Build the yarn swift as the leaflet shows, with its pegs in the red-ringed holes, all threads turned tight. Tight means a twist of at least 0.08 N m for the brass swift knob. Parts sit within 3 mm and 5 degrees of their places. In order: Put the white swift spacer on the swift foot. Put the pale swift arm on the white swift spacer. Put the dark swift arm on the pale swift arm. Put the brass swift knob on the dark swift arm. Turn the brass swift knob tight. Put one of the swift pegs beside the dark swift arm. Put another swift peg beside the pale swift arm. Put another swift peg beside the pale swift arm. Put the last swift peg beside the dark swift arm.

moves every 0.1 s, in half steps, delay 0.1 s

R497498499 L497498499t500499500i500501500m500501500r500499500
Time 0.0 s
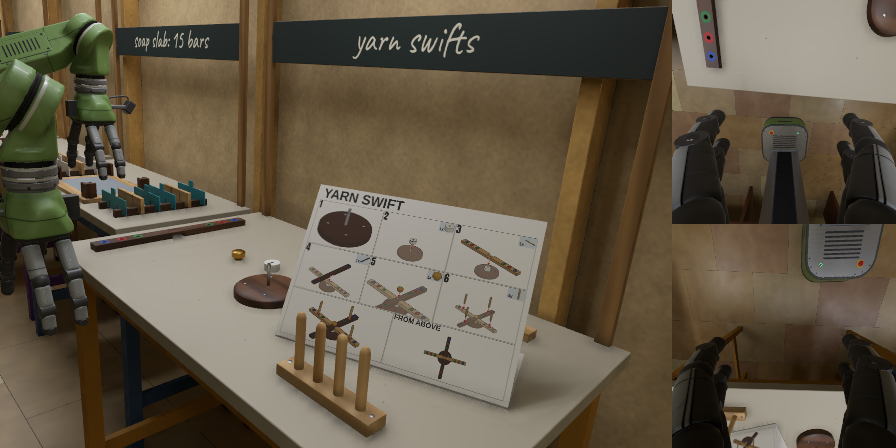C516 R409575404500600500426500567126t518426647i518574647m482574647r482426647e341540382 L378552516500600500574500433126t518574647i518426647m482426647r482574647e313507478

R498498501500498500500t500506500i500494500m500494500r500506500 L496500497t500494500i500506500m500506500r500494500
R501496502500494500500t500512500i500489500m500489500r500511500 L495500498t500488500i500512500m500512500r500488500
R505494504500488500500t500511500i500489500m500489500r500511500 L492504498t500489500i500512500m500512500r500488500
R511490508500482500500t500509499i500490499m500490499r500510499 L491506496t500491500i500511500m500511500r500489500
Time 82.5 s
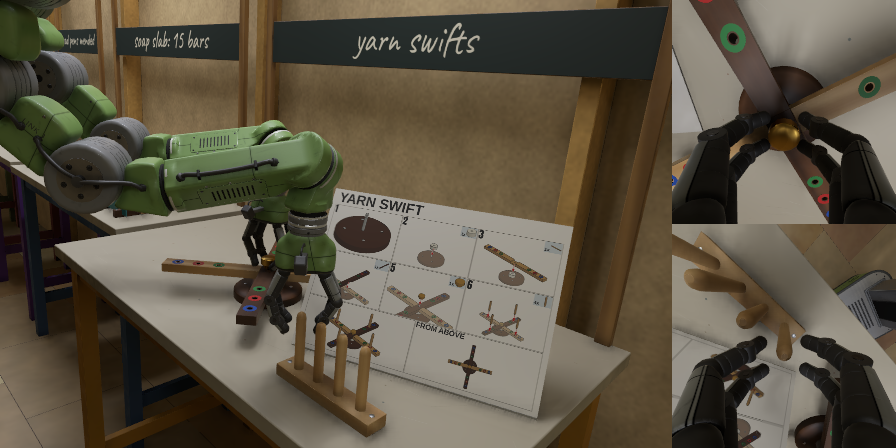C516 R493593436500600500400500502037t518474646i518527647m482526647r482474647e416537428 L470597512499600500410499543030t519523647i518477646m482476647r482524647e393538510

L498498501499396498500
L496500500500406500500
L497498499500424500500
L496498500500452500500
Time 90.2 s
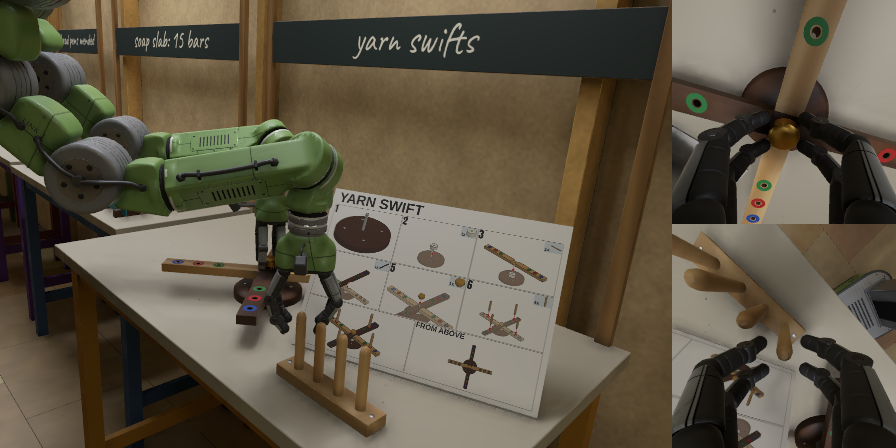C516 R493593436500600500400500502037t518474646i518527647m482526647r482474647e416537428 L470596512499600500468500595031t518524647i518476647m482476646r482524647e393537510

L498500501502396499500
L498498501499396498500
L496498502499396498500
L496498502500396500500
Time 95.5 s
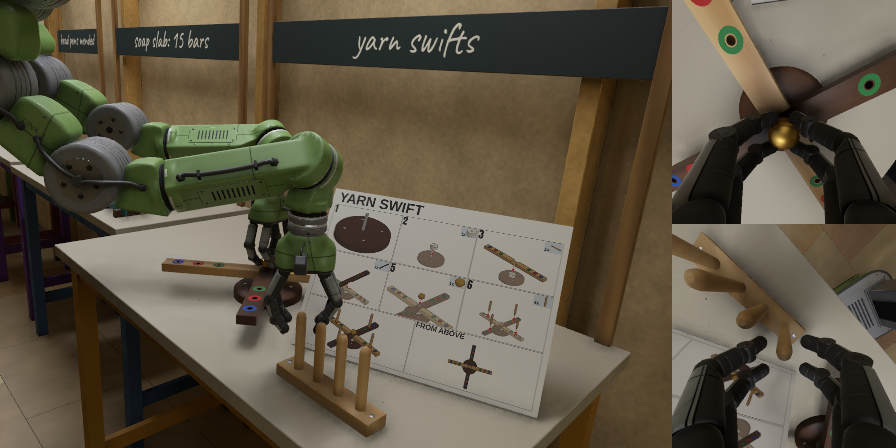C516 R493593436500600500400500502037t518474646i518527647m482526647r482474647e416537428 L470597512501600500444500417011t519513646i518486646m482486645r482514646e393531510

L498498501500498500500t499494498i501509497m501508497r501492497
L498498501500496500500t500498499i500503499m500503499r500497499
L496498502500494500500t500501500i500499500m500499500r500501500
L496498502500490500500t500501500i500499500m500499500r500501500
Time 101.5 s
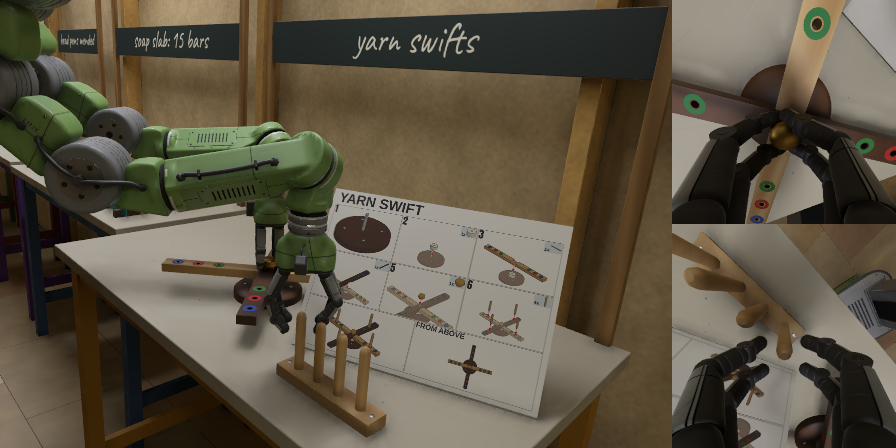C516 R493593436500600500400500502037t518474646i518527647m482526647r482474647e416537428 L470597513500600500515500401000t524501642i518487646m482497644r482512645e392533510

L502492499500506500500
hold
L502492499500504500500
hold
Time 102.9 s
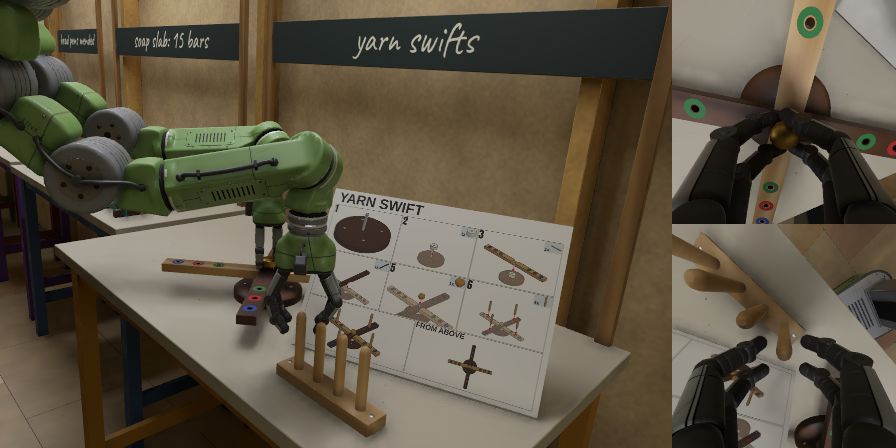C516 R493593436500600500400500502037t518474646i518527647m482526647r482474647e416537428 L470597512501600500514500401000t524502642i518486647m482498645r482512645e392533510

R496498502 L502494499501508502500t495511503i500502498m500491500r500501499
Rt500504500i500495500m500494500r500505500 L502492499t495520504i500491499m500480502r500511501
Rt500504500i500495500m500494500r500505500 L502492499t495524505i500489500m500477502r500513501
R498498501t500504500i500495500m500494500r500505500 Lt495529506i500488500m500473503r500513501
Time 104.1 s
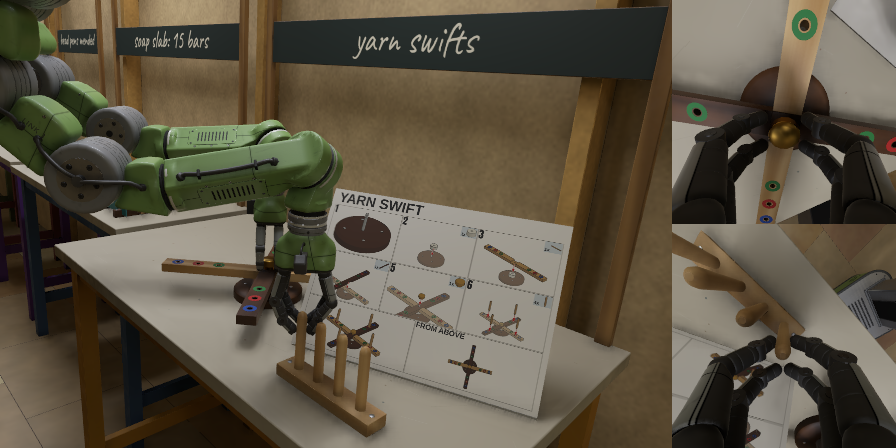C516 R493593437500600500400500502014t518484647i518514647m482506647r482490647e416537428 L470597512500600500510500401036t518526647i518474646m482474647r482526646e393532510

Rt500507498i500490497m500492496r500508497
Rt500519492i500474487m500475485r500523486
Rt500529485i500461475m500463472r500535474
Rt500531482i500458470m500460468r500538470
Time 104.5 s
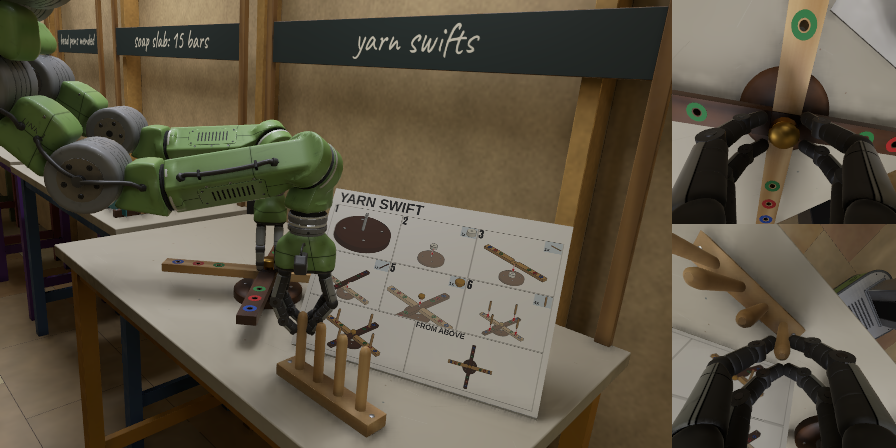C516 R493593436500600500400500502010t518486646i518512647m482504646r482494646e416537428 L470597512500600500510500401036t518526647i518474646m482474647r482526646e393532510

hold
Rt500529483m500461470r500537472
hold
hold
R498486501 L496488502t500499500i500501500m500501500r500499500
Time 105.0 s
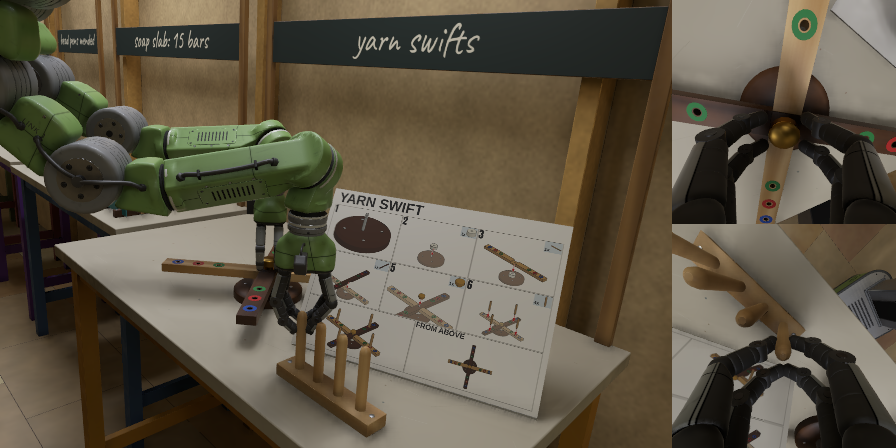C516 R493593436500600500400500502009t518487646i518512646m482504646r482495645e416537428 L470597512500600500510500401036t518526647i518474646m482474647r482526646e393532510

R496474502502500499500 L496474502
R496460505 L495462503
R491450514500498500500 L490456507
R485448540500492500500 L475458525
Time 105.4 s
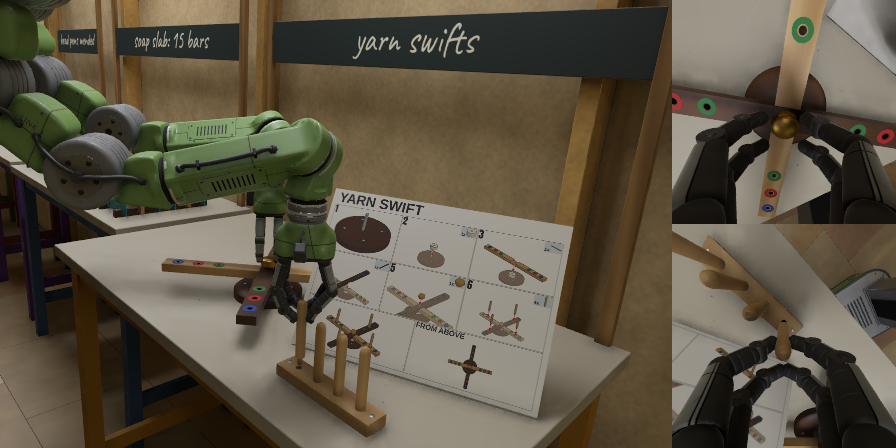C516 R493587437501600500400501502009t518487646i518512646m482504646r482495645e416536428 L470591513501600500510500401034t518525647i518475646m482475647r482525646e392531510

R476452565501486502500 L454468545499498503500
R471460586501482502500 L436478563
R468466597500480500500 L425484576500496500500
R469472603500478500500 L420492584500496500500
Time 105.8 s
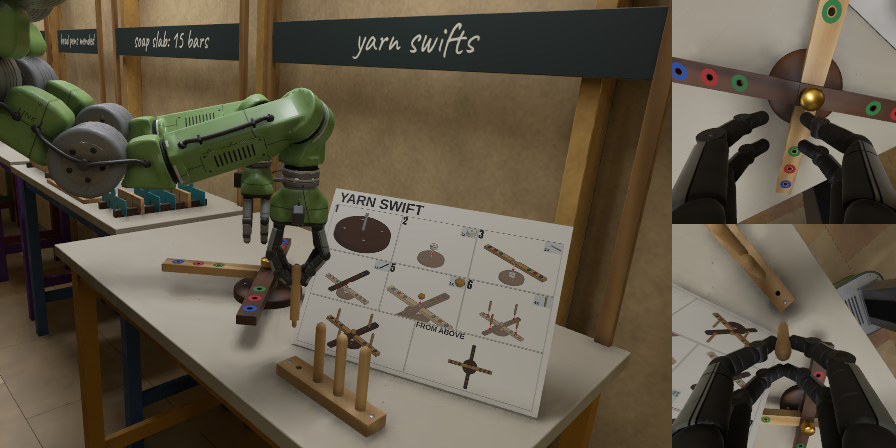C516 R488578452500600500400500491009t518487646i518512646m482504646r482495645e415532430 L460584523500600500512500401034t518525647i518475646m482475647r482525646e385532513

R469476603501474502500 L420496584501494502500
R474480604501472502500 L422500583501492502500
R479480604503470501500 L422502583501492502500
R479482604503470501500 L424504583499488503500
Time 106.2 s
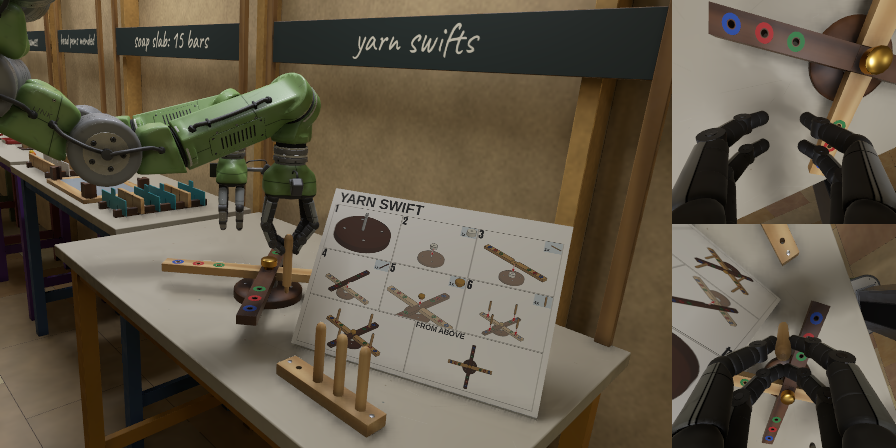C516 R481572477500600500405500469009t518487646i518512646m482504646r482495645e419529438 L441584543501600500517500401034t518525647i518475646m482475647r482525646e369534517

R479484604502468499500 L426506587499484503500
R481488605502468499500 L432508584501478502500
R482490607502468499500 L437508577503474501500
R481494605503468501500 L450504563501478502500
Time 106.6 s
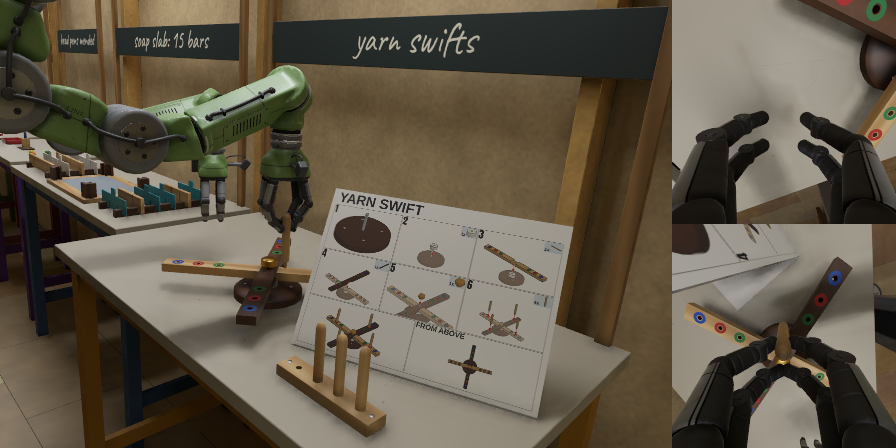C516 R478570498500600500413500450009t518487646i518512646m482504646r482495645e422527446 L428585559500600499530499405034t518525647i518475646m482475647r482525646e364534519

R483498604503468501500 L460500548501484502500
R483502604502470499500 L471498531503490501500
R481504605502472499500 L482498517503494501500
R480506603502474499500 L490498507
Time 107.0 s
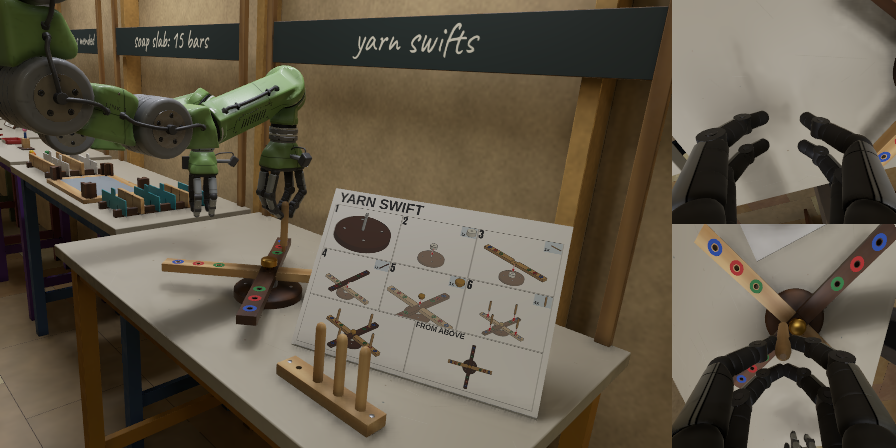C516 R474570521499600499427499431009t518487646i518512646m482504646r482495645e427523460 L420585569500600500540500408034t518525647i518475646m482475647r482525646e361535521

R482510602502474499500
R483514595503476501500
R484514585504480500500
R488516567504484498500
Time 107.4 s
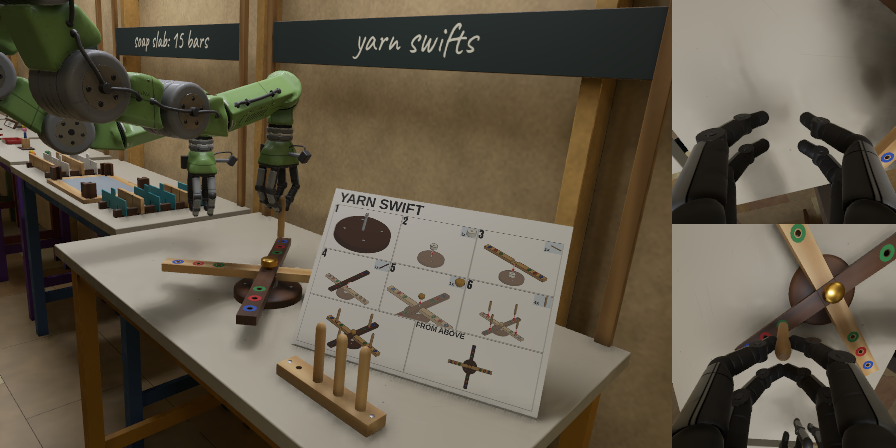C516 R470573543499600499442498419009t518487646i518512646m482504646r482495645e430517476 L419585570500600500541500409034t518525647i518475646m482475647r482525646e361535521

R491516550504488498500
R494516528504492500500
R498514510
R503510501502500499500
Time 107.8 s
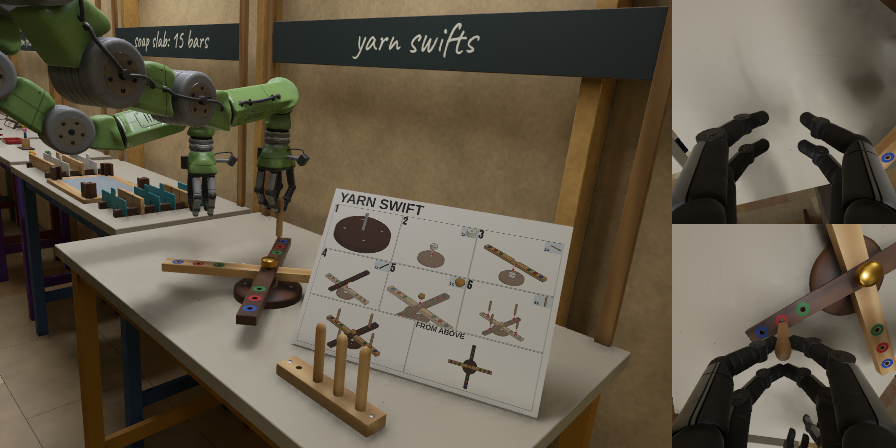C516 R468577553499600500448499414009t518487646i518512646m482504646r482495645e431513485 L419585570500600500541500409034t518525647i518475646m482475647r482525646e361535521

R502506499
hold
hold
R500500496
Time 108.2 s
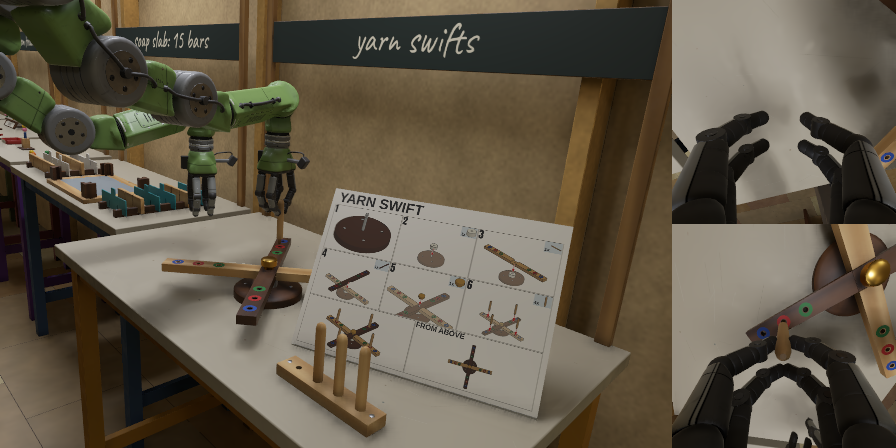C516 R468578554500600500448500414009t518487646i518512646m482504646r482495645e432513485 L419585570500600500541500409034t518525647i518475646m482475647r482525646e361535521

hold
hold
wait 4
R499498494 L502498495
hold
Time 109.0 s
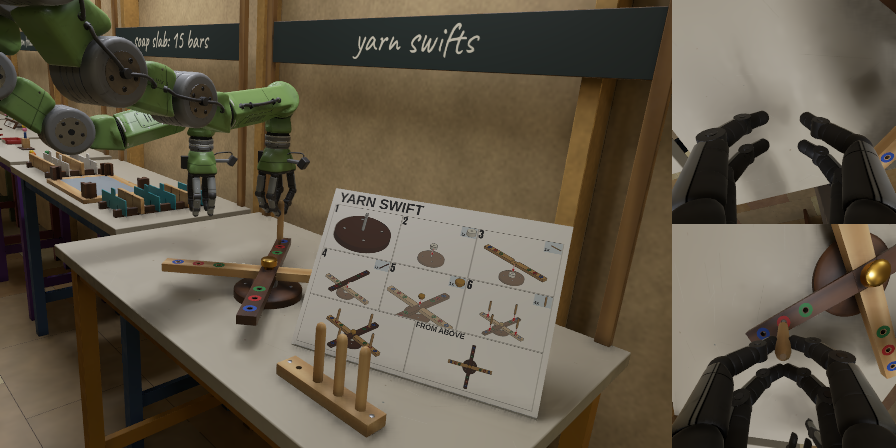C516 R468578553500600500448500414009t518487646i518512646m482504646r482495645e432513485 L419585570500600500541500409034t518525647i518475646m482475647r482525646e361535521

hold
R501496497
hold
hold
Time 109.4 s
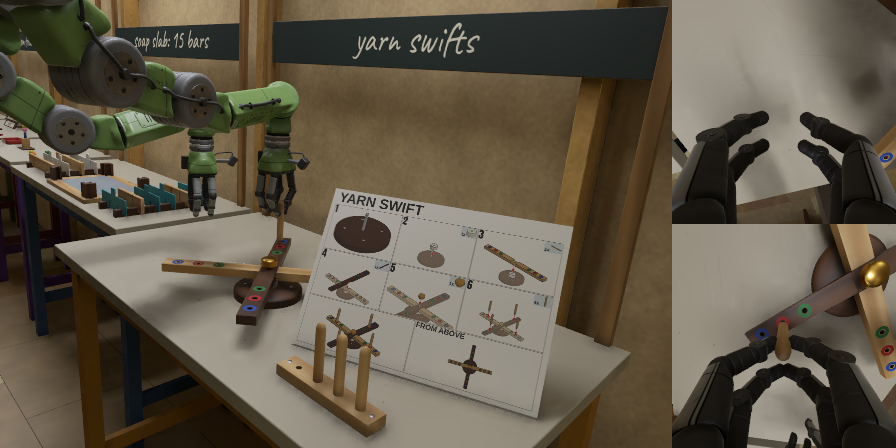C516 R468578553500600500448500414009t518487646i518512646m482504646r482495645e432513485 L420585569500600500540500409034t518525647i518475646m482475647r482525646e361535521

hold
R501500497
R501504497
R501508497
R498510496
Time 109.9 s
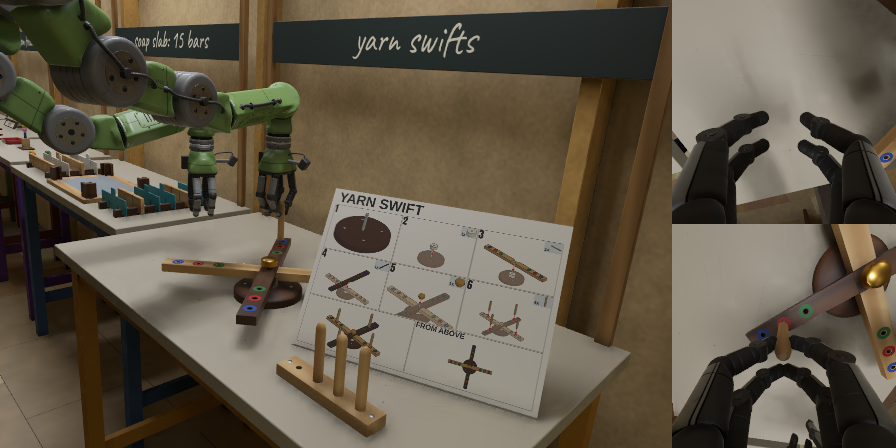C516 R469579553499600500448500414009t518487646i518512646m482504646r482495645e432513485 L420585569500600500541500409034t518525647i518475646m482475647r482525646e361535521

R499508498498500501500
R498508501496500500500
R499508503493500499500
R499508503493500499500
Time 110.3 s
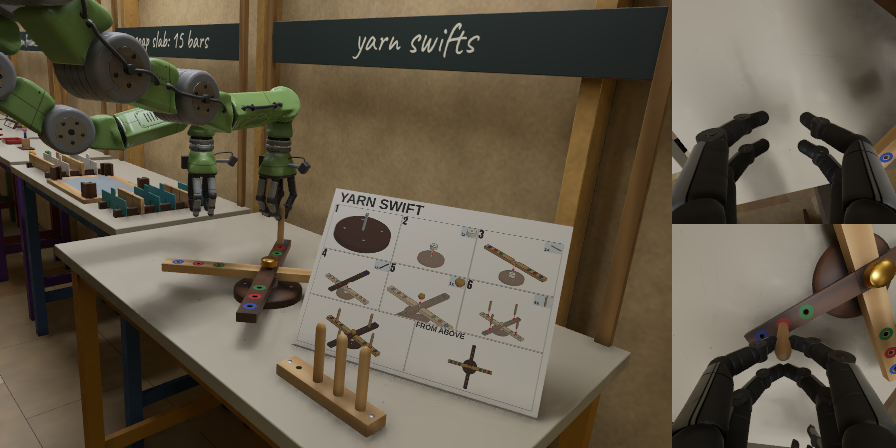C516 R469581554499600498448498415009t518487646i518512646m482504646r482495645e432512487 L420585569500600500541500409034t518525647i518475646m482475647r482525646e361535521

R499508503494500501500
R498508501496500500500
R501508497 L500498496
R503508496
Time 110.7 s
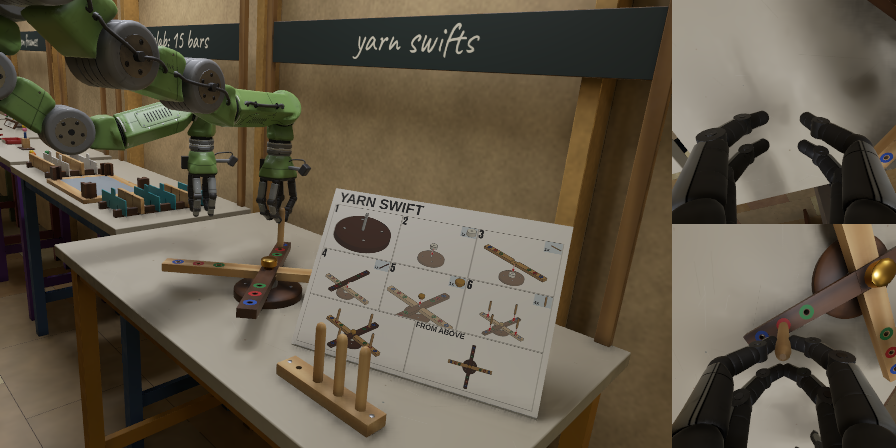C516 R469583555499600493448494415009t518487646i518512646m482504646r482495645e434507491 L420585569500600500541500409034t518525647i518475646m482475647r482525646e361535521

R502510495
R503510496
R501510497
R500508496
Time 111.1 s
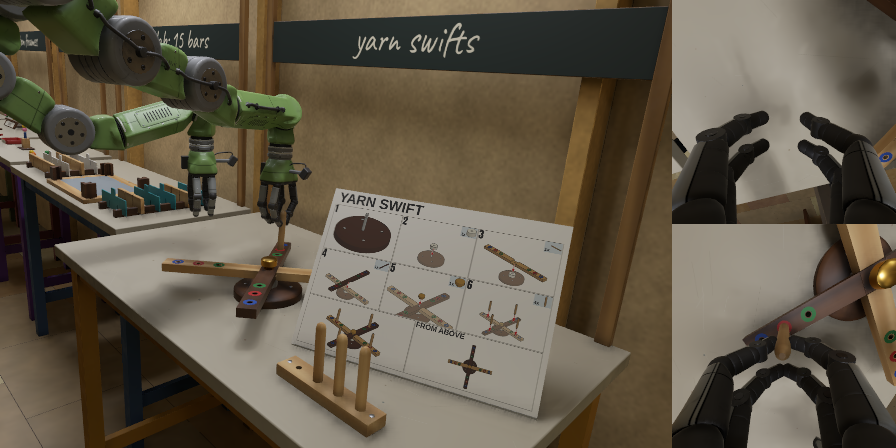C516 R469586555499600493448494415009t518487646i518512646m482504646r482495645e435506492 L420585569500600500541500409034t518525647i518475646m482475647r482525646e361535521

R498506496
hold
hold
R499506494
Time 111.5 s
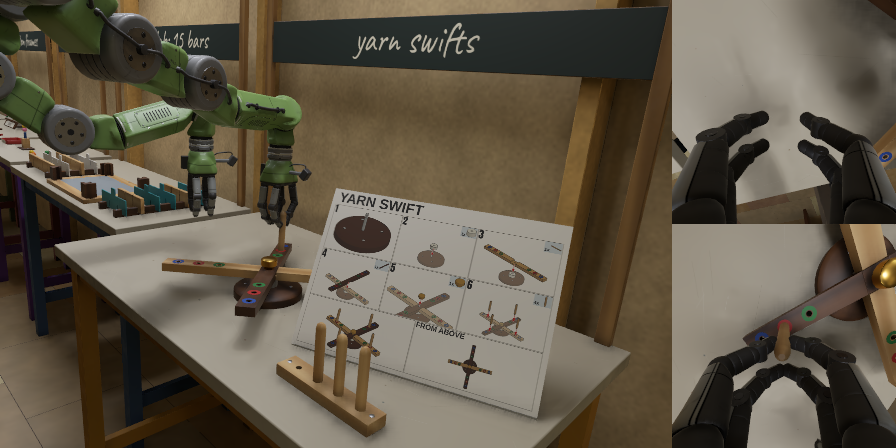C516 R469586555500600493448494415008t518487646i518512646m482504646r482495645e435506492 L420585569500600500541500409034t518525647i518475646m482475647r482525646e361535521

hold
Rt500527484i500460473m500462471r500536473
R499502494503500501500t500514494i500479490m500480489r500519490
R499496489507498501500t500499500i500499500m500499500r500501500
R498492488509498500500i500501500m500501500r500499500
R498490488509500500500t500499500i500501500m500501500r500499500
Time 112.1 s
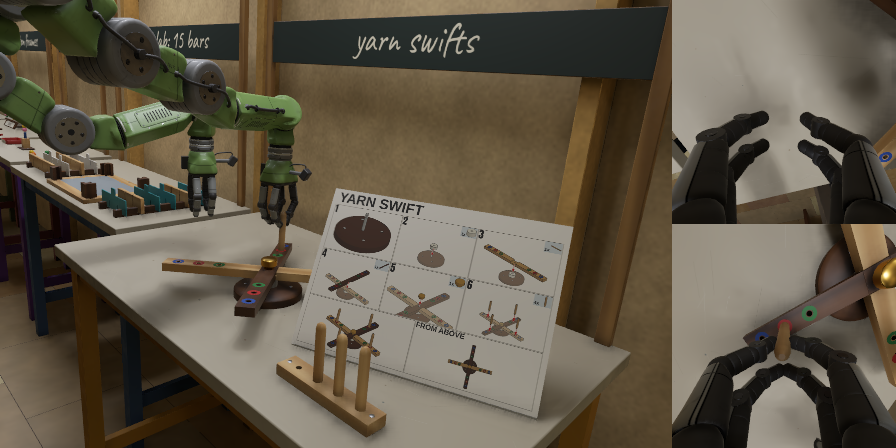C516 R469586554500600496449496414012t518485646i518513647m482505647r482493646e433511488 L420585569500600500541500409034t518525647i518475646m482475647r482525646e361535521

R499490489507500501500t500499499i500501499m500501499r500499499
R499492494504500500500t500497499i500502499m500502499r500498499
R498486496t500490500i500509500m500513500r500488500
R498478496t500486501i500513501m500519501r500483501
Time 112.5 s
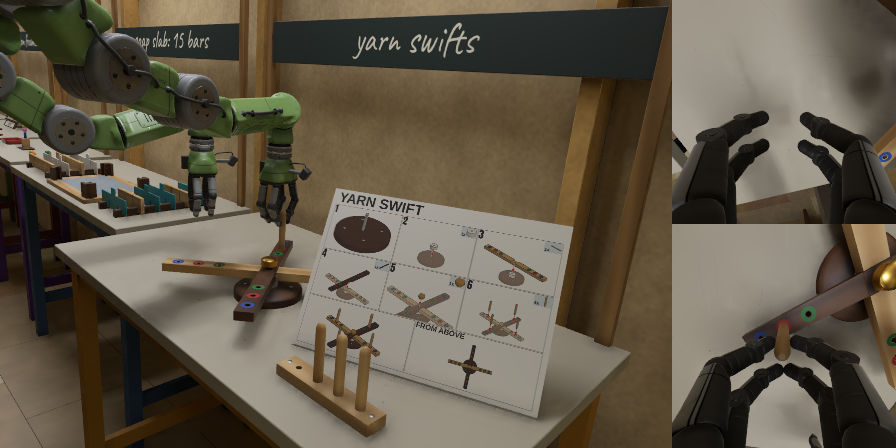C516 R469584553500600500449500414015t518483646i518515646m482507646r482491646e432514485 L420585569500600500541500409034t518525647i518475646m482475647r482525646e361535521

R498464496t500491501i500510501r500485501e503482501 Le503502501
R500450496t500498500
R501446481i500502500r500496500
R505454459m500502500
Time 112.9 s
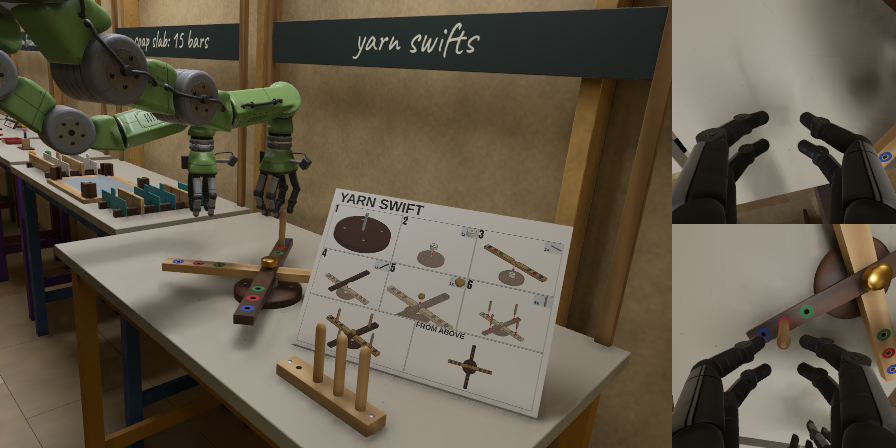C516 R469575553500600501449500414037t518473646i518526647m482525647r482475647e432512484 L420585569500600500541500409034t518525647i518475646m482475647r482525646e361535521

R510462434
R513472409 L498498496500500500500
R515484392
R517492387
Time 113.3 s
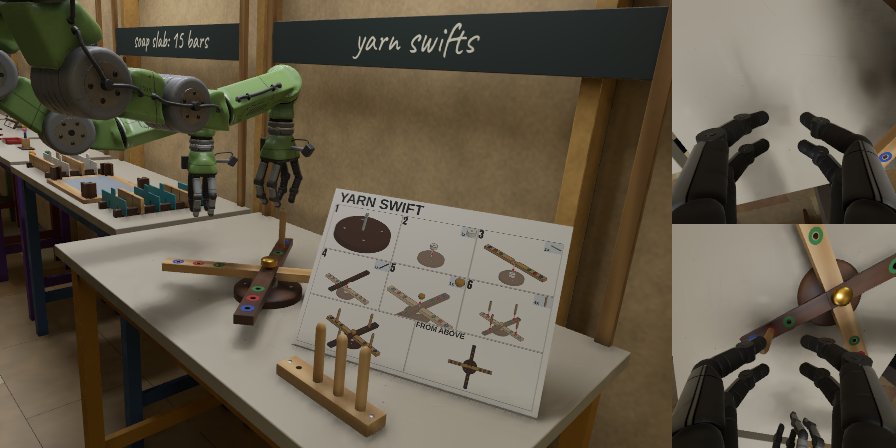C516 R471569541500600501449501414037t518473646i518527647m482526647r482474647e430516475 L420585569500600500541500409034t518525647i518475646m482475647r482525646e361535521

R515498388
R516502390
R518506389
R518508389
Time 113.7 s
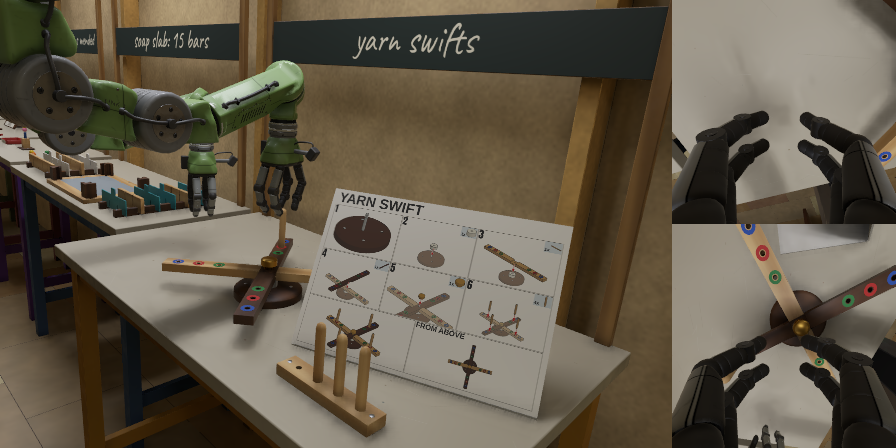C516 R475568517500600501449501414037t518473646i518527647m482526647r482474647e426521458 L420585569500600500541500409034t518525647i518475646m482475647r482525646e361535521

R518508389
R518508389 L499498498
R519510388
R520512389
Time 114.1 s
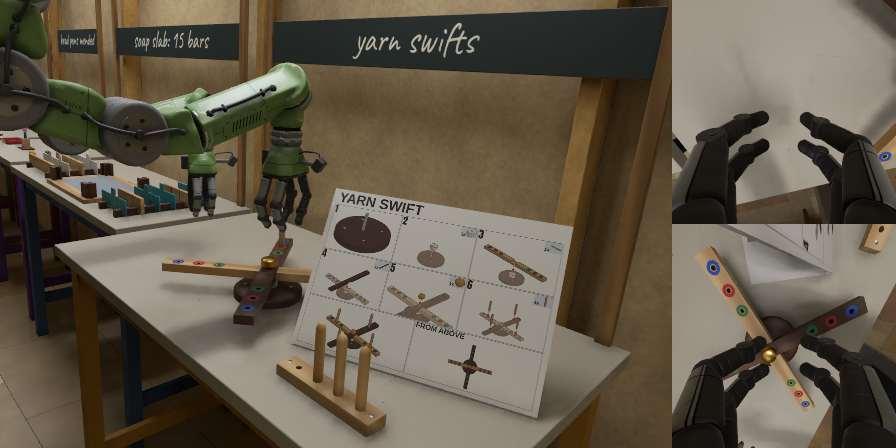C516 R479569494500600501449501414037t518473646i518527647m482526647r482474647e421524444 L420585569500600500541500409034t518525647i518475646m482475647r482525646e361535521

R521512391
R521510391
R523510390
R526510391
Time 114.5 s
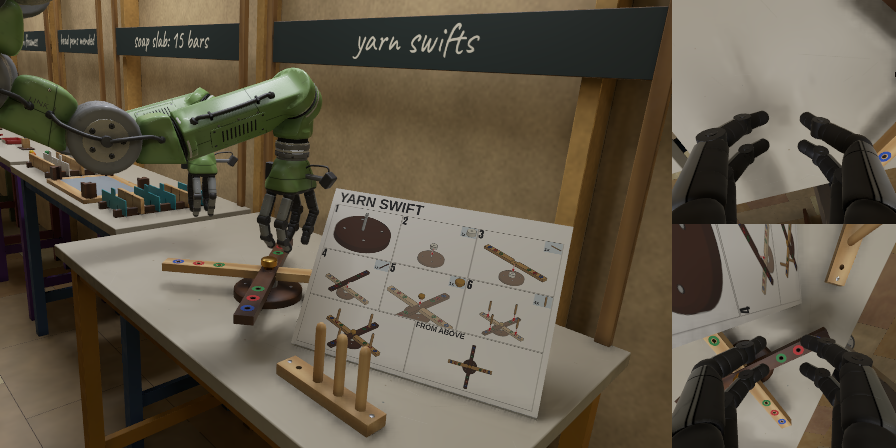C516 R484572467500600501449501414037t518473646i518527647m482526647r482474647e416525433 L420585569500600500541500409034t518525647i518475646m482475647r482525646e361535521

R528508392
R529506394
R530510395
R530518398
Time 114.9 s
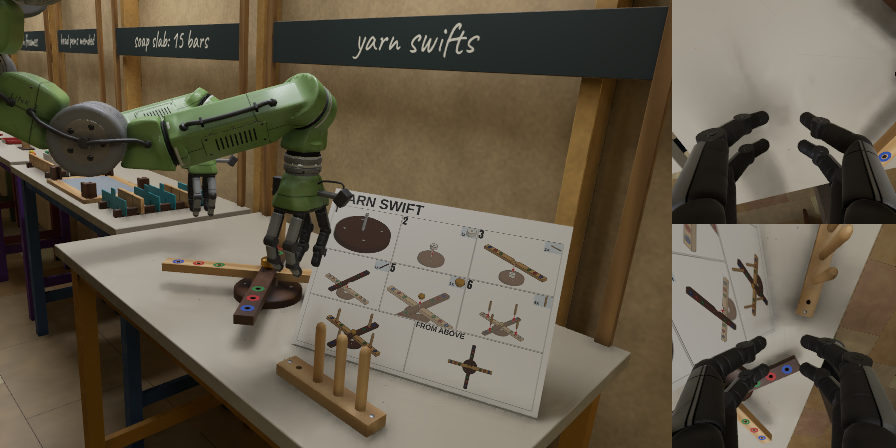C516 R491574444500600501449501414037t518473646i518527647m482526647r482474647e417525429 L420585569500600500541500409034t518525647i518475646m482475647r482525646e361535521

R526534413e515498485 Le501502502
R519552433
R512562455
R505564475
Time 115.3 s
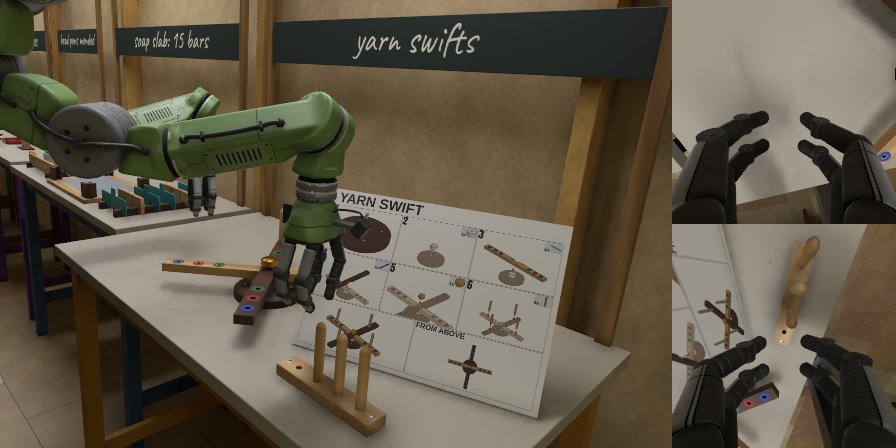C516 R496581429499600501449500414037t518473646i518527647m482526647r482474647e419525426 L420585569500600500541500409034t518525647i518475646m482475647r482525646e361535521

R502550490
R499534498
R498522501
R498512501
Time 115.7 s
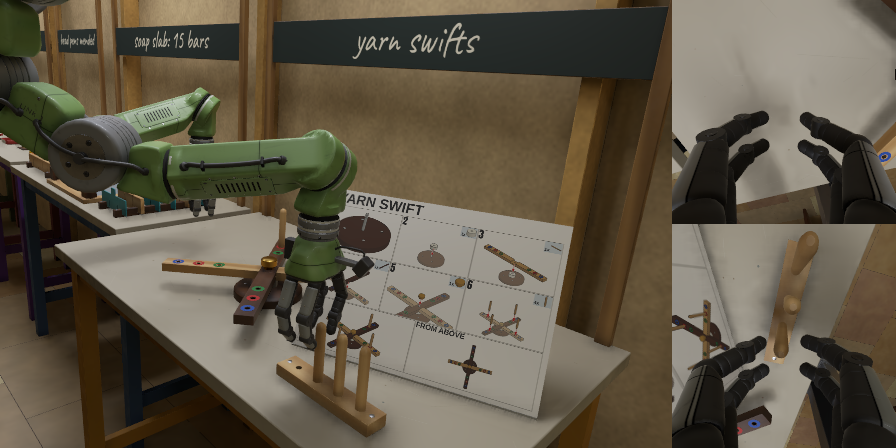C516 R497592425499600500449500414037t518473646i518527647m482526647r482474647e420530426 L420585569500600500541500409034t518525647i518475646m482475647r482525646e361535521

R497504499
hold
R497500499
hold
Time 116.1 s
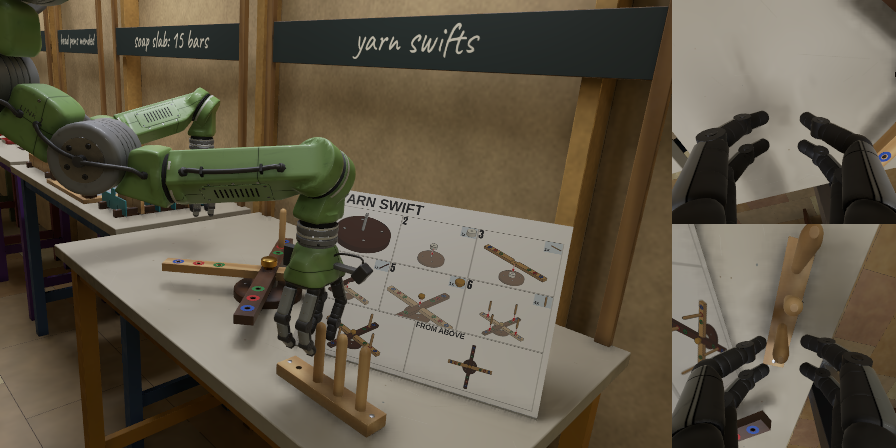C516 R497594425500600500449500414037t518473646i518527647m482526647r482474647e420530426 L420585569500600500541500409034t518525647i518475646m482475647r482525646e361535521

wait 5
R498500501
R497500504
hold
hold
R497498499i500499500m500498500r500501500
R498494501t500504501i500494500m500494500r500505500
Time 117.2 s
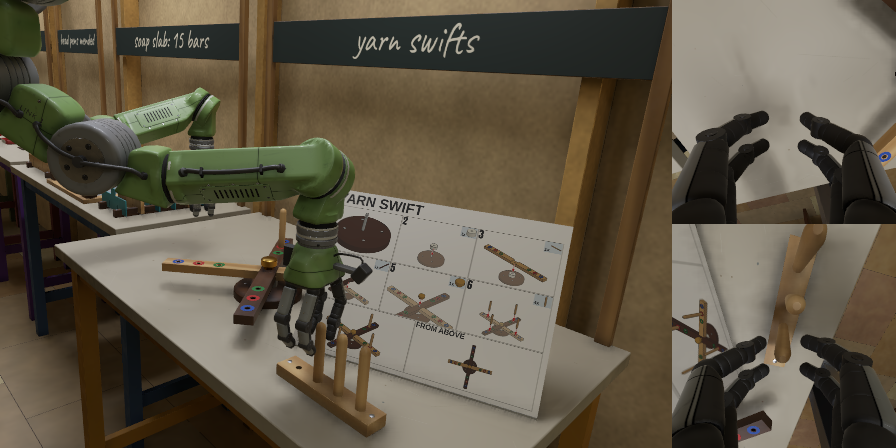C516 R497594426500600500449500414037t518473646i518527647m482526647r482474647e420530426 L420585569500600500541500409034t518525647i518475646m482475647r482525646e361535521

R497492504
Rt500505500i500494500m500494500r500505500
R496496502t500506500i500494500m500494500r500505500
Rt500506500i500494500m500494500r500505500
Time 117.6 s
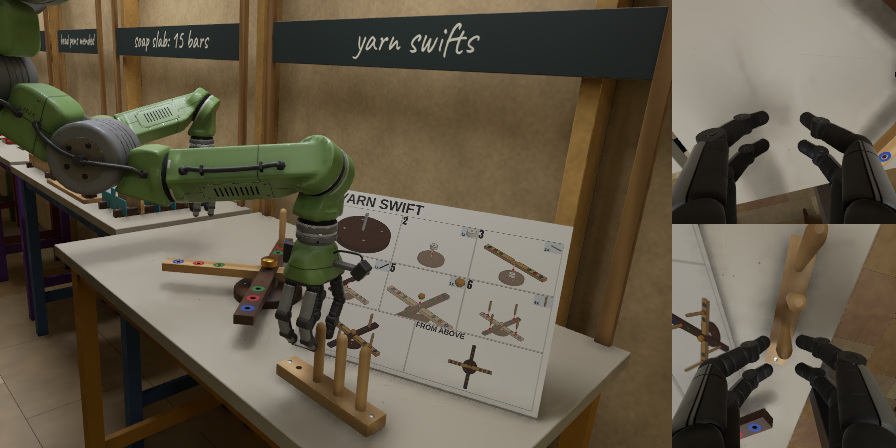C516 R496593427500600500449500414025t518479647i518520647m482519647r482480647e419530426 L420585569500600500541500409034t518525647i518475646m482475647r482525646e361535521

Rt500505500i500494500m500494500r500505500
Rt500506500i500494500m500494500r500505500
Rt500506500i500494500m500494500r500505500
Rt500506500i500497500m500494500r500505500
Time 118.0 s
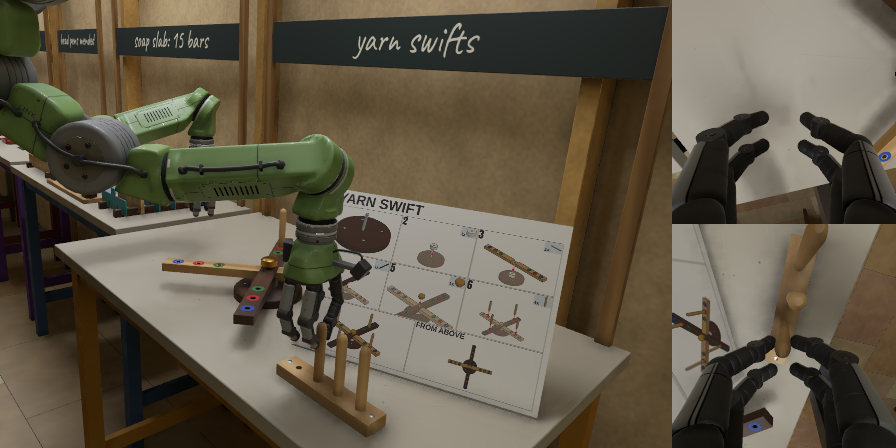C516 R496593427500600500449500414013t518485647i518514647m482513647r482485647e419530426 L420585569500600500541500409034t518525647i518475646m482475647r482525646e361535521

Rt500500499i500499499m500494499r500505500
Rm500494500r500505500
Rr500505500
Rm500497500r500505500
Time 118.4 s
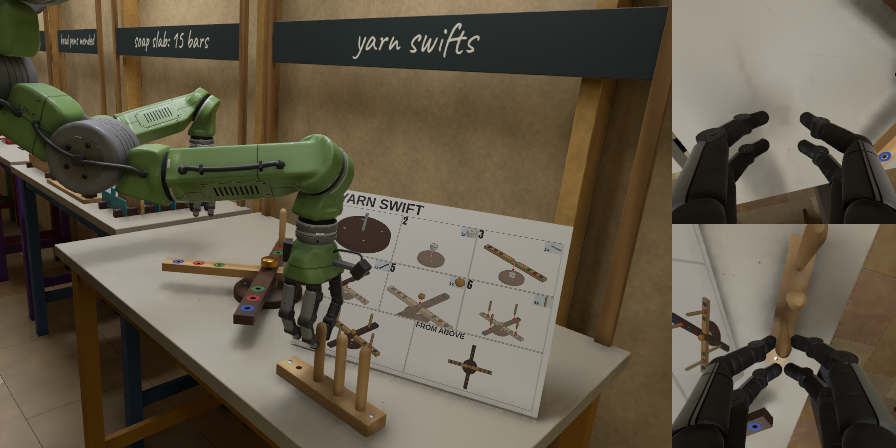C516 R496593427500600500449500414014t518485647i518515647m482506647r482490647e419530426 L420585569500600500541500409034t518525647i518475646m482475647r482525646e361535521

Rt500502500i500497499m500498499r500502499
Rt500513495i500481492m500482490r500517491
Rt500524488i500467481m500467478r500531479
Rt500530482i500458471m500460468r500539470
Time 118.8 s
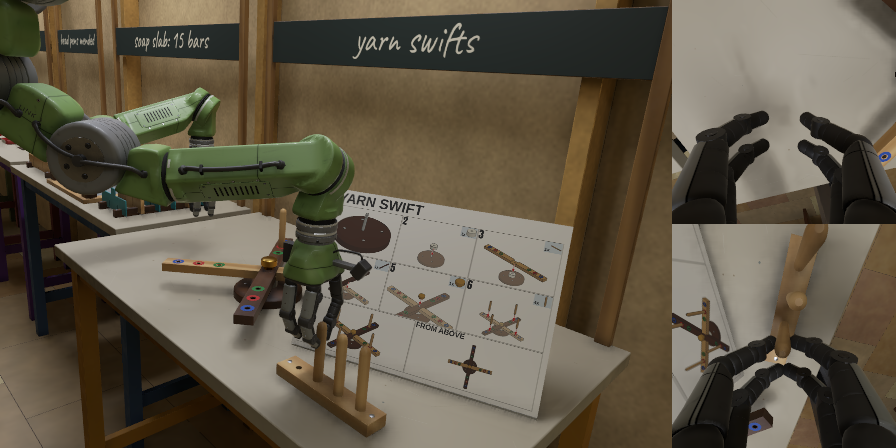C516 R496593427500600500449500414010t518486646i518513646m482504646r482493646e419530426 L420585569500600500541500409034t518525647i518475646m482475647r482525646e361535521

Ri500459472m500461469r500538471
Rt500523488i500468481m500469478r500530480
Rt500508497i500488495m500489494r500511495
Rt500499500i500501500m500501500r500499500
Rt500498500i500501500m500501500r500499500
Rt500498500i500501500m500501500r500498500
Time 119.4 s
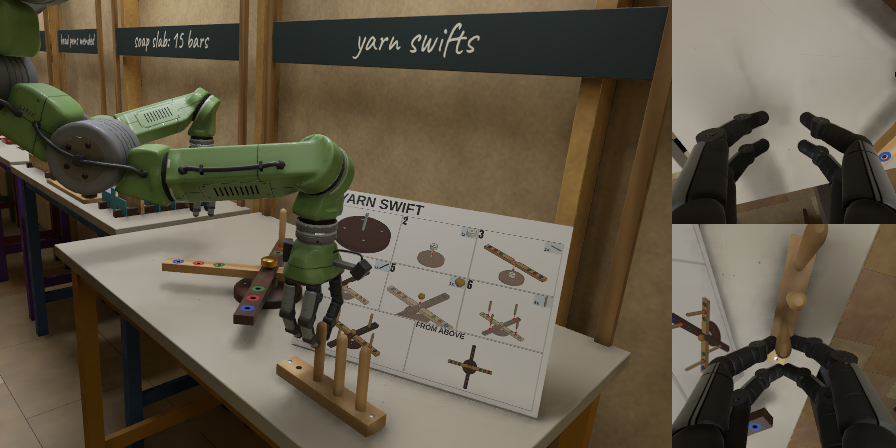C516 R496593427500600500449500414011t518486646i518513646m482505646r482493646e419530426 L420585569500600500541500409034t518525647i518475646m482475647r482525646e361535521

Rt500498500i500501500m500502500r500498500
Rt500495500i500505500m500507500r500493500
Rt500491500i500509500m500516500r500488500
Rt500493500i500507500r500489501
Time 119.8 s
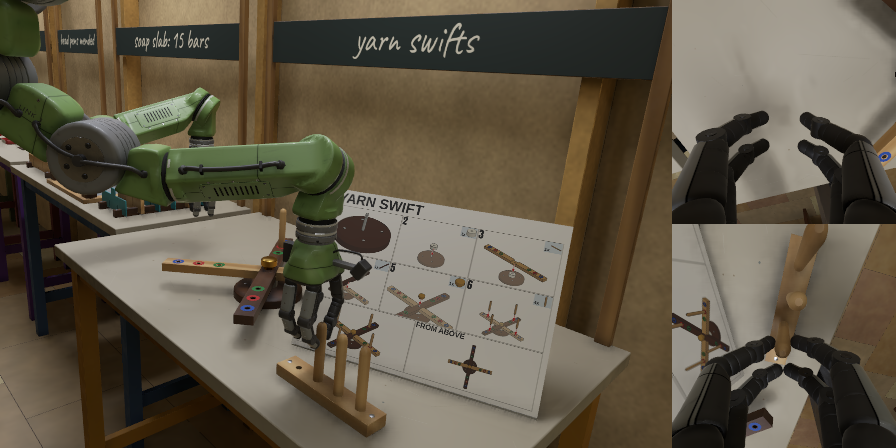C516 R496593427500600500449500414017t518483646i518516647m482508646r482489646e419530426 L420585569500600500541500409034t518525647i518475646m482475647r482525646e361535521

Rt500497500i500504500r500492501
Rt500501500
hold
hold
